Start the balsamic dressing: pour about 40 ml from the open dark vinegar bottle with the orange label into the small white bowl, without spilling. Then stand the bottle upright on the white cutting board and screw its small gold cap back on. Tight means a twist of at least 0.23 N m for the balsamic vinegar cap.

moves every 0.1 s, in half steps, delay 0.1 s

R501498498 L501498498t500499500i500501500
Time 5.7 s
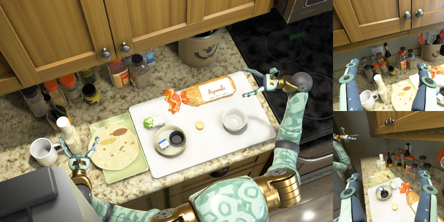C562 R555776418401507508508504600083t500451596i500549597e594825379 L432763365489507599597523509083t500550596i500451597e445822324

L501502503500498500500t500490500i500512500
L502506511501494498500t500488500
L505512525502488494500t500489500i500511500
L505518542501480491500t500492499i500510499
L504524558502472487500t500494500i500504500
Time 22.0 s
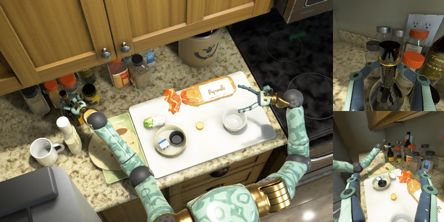C562 R555803418401507508508504600083t500450596i500549597e610847375 L401822433426514565566501575018t500515596i500486596e470840360

L522508500500512500500
L513506499502506501500
L506504499
L502502497500502500500
hold
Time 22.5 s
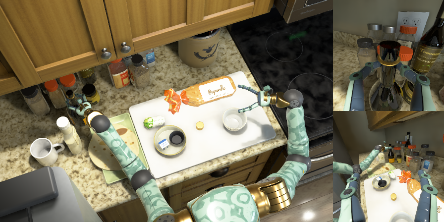C562 R555802418401507508508504600083t500450596i500549597e610847375 L405824434431513571572500570018t500515596i500486596e471844358

hold
hold
L499502497t500486494i500520491
Lt500501500i500501500
Lt500502500i500498500
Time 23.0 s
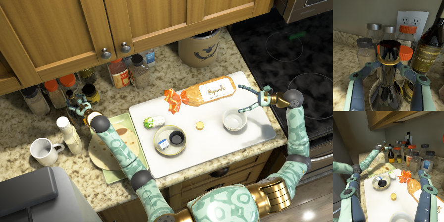C562 R556803418401507508508504600083t500450596i500549597e610847375 L405824434431513571572501569019t500515596i500485596e471844358

Lt500504500i500496500
Lt500510500i500490500
Lt500523500i500477500
Lt500528500i500470500
Lt500522500
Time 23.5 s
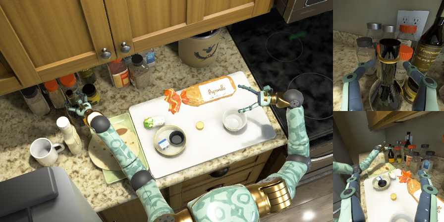C562 R556803418401507508508504600083t500450596i500549597e610847375 L405825434431514571572501569052t500532597i500470597e471844358

hold
Lt500504500
hold
hold
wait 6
L499502497
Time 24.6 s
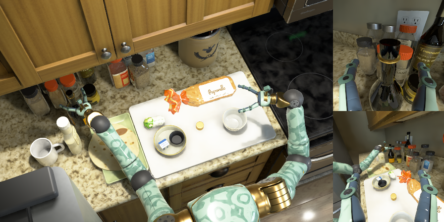C562 R556803418401507508508504600083t500450596i500549597e610847375 L405825434431514571572501569083t500550597i500451597e471844358

L499506497499500497500
L499510497498500496500
L499516497497500498500
L501522496495500497500
L499526494496500495500
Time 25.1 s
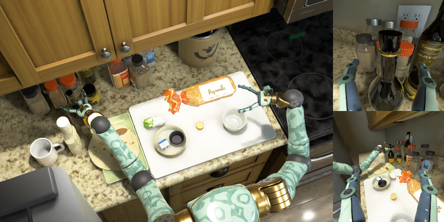C562 R556803418401507508508504600083t500450596i500549597e610847375 L405828434432516571572501569083t500550597i500451597e471845358

L498526496496500495500
L499526497494500494500
L499526497494500494500
L499526497494500494500
L498526496494500494500
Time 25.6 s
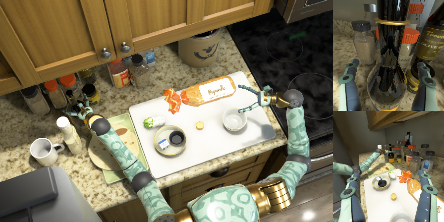C562 R556803418401507508508504600083t500450596i500549597e610847375 L405836434433523570572500569083t500550597i500451597e472846357

L498524496496500495500
L499522497495500497500
L499522497493500496500
L499522497494500494500
L497520498494500494500
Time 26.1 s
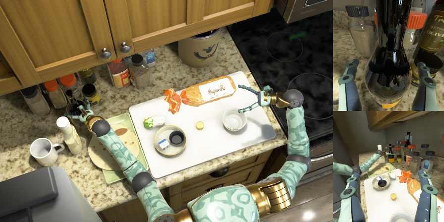C562 R556803418401507508508504600083t500450596i500549597e610847375 L405843434434530569572501569083t500550597i500451597e472846357

L498520499496500495500
L499522497496500495500
L499522497495500497500
L498520496497500498500
L498514496
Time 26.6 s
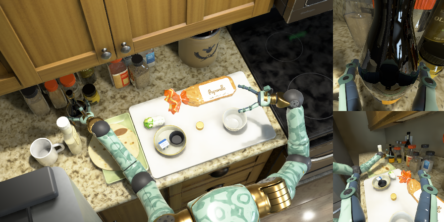C562 R556803418401507508508504600083t500450596i500549597e610847375 L404849434435536567572501569083t500550597i500451597e471846357

L499510497498500499500
L499506497
hold
hold
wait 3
L498498499
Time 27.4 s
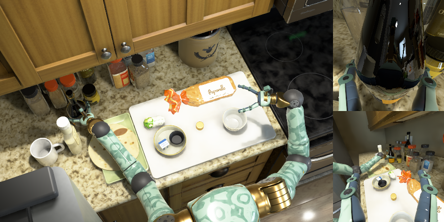C562 R556803418401507508508504600083t500450596i500549597e610847375 L404852434436537567572501569083t500550597i500451597e471846357

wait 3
Lt500495500i500505500
hold
Li500505500
Lt500496500i500505500
Li500505500
Lt500497500i500505500
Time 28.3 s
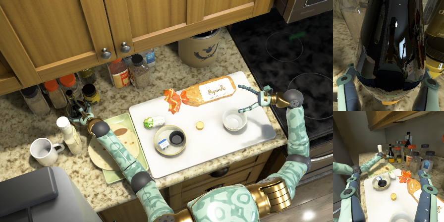C562 R556803418401507508508504600083t500450596i500549597e610847375 L404851434436537567572501569074t500543597i500458597e471846357

Lt500495501i500510501
Lt500480502i500531499
Lt500466498i500549489
Lt500462495i500553483
L499494497t500462494i500553481
L501488496
L503476495
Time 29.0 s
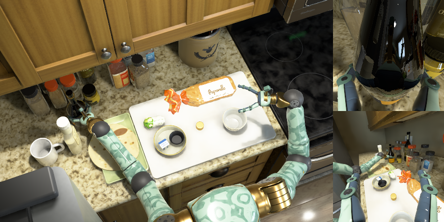C562 R556803418401507508508504600083t500450596i500549597e610847375 L404851435436537567572501569069t500540597i500460597e471846357

L508462496
L519450496
L533440494e513494509
R504498498500502500500 L549436495e522498510
R504498501499504497500 L564436495
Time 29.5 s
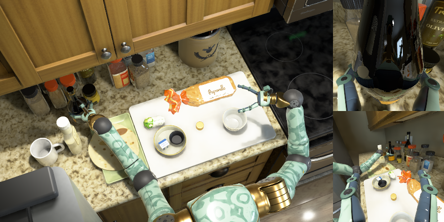C562 R555802418401507508508504600083t500450596i500549597e610847375 L408842434436537567572501569069t500539597i500459597e473846358

R511498505498508496500 L575444495500502500500
R519498511496514492500 L584454494498508503500
R523498516493520488500 L592466492497514505500
R528498519493524488500 L598478491497518508500e535524487
R530498520492526487500 L603488490496520509500e521530476
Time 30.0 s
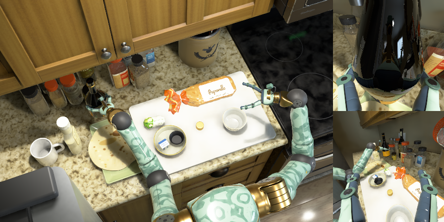C562 R559802421403513518519507598083t500450596i500549597e613845374 L430829433439537570576503565069t500539597i500459597e486848360

R529496522493528486500 L606494489493524510500e511530473
R529496522493528486500 L606496489493526510500e511526476
R529498522490526486500 L606498489493526510500e507524478
R530498523490526486500 L606496489495526511500e512518482
R529498522493528486500 L606496489494524513500e509512487
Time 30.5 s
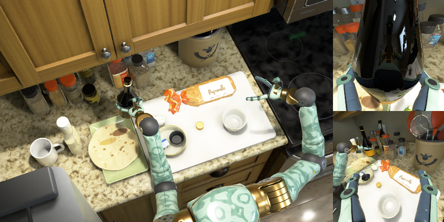C562 R568803428413528540544510589083t500450596i500549597e620838372 L459828431452536580588514546069t500539597i500459597e490856353

R529498522493528486500 L606496489492524512500e506508492
R529498522493526486500 L606498489493526510500e515504496
R529496522493526486500 L606496489493526510500e514500500
R529496522492526487500 L606494489493526510500e508496506
R527498521492526487500 L606494489495526511500e512492508
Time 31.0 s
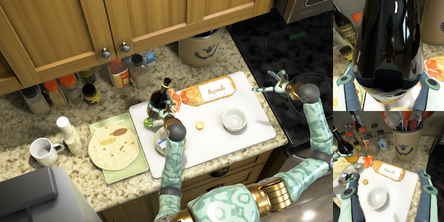C562 R577803436430542558566509574083t500450596i500549597e626829371 L489827429468536588594526523069t500539597i500459597e494859350

R529498522491526484500 L606494489495526511500e507488514
R529496522491528484500 L607496488493524510500e511484519
R529498522493528486500 L604496488493524510500e510478524
R527498521493524488500 L599494489494524513500e507472526
R522498517493522488500 L586496490493522514500e504470527
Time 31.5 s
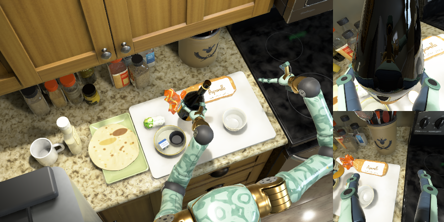C562 R585803443453555569584504554083t500450596i500549597e629819371 L519827427486539591593536499069t500539597i500460597e497855354

R518498512494518491500 L562500491493518517500e505476521
R512496508497512493500 L533502491497512522500e503486514
L506506492498508528500e492492509
R499498497498502499500 L483508493498504532500e479494505
L472508495498500535500e475494505
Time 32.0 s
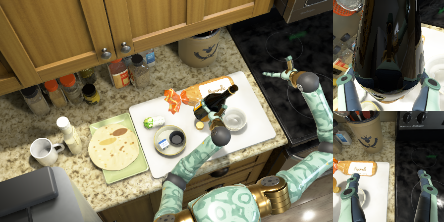C562 R590803447467561572591500542083t500450596i500549597e628816373 L533829426491542591583553484069t500539597i500460597e497850358

L469512496498498535500e471494504
L470514494498500535500e476500500
L472514495498500535500t500464494i500555480e481504497
L475516495498500535500
L479516495498500535500
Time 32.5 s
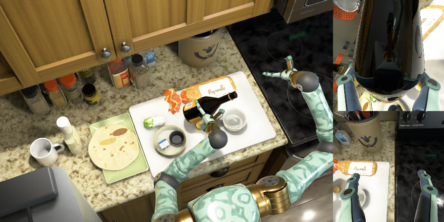C562 R590803447467562571591500542083t500450596i500549597e628816374 L526833425478538590561577482069t500540597i500460597e490850358

L482516495498500532500
L484514494498500528500
L488512497499500526500
L491510496499500523500i500553480
L493506496498500521500
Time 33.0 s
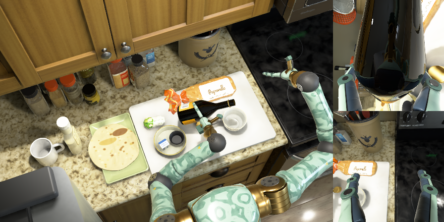C562 R590803447467562571591500542083t500450596i500549597e628816374 L521838425468531589536591481069t500541596i500461597e485850358

L493504496499500519500
L495502497500500514500
L497502498501500510500
hold
hold
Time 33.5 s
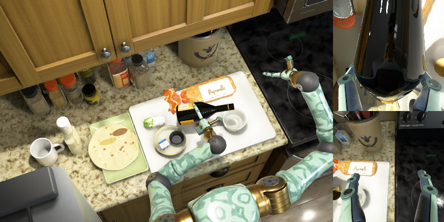C562 R590803447467562571591500542083t500450596i500549597e628816374 L520840425463527589522596480069t500541596i500461597e483850358

L498496496500500500500
hold
hold
hold
hold
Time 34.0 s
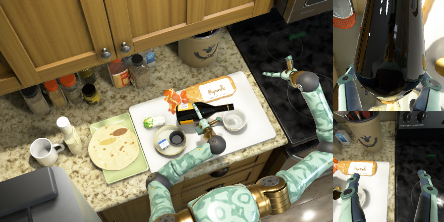C562 R590803447467562571591500542083t500450596i500549597e628816374 L519840425463527589521596480069t500541596i500461597e483850358

R498496492
hold
R499498494
hold
hold
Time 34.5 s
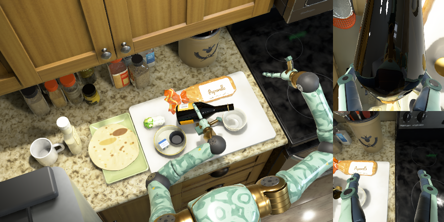C562 R590803447467562571591500542083t500450596i500549597e628816373 L519840425463527589521596480069t500541596i500461597e483850358

L498496492499500504500
L499496487500500507500
L498498489500500507500
L497500493500500507500
Lt500462494i500552481
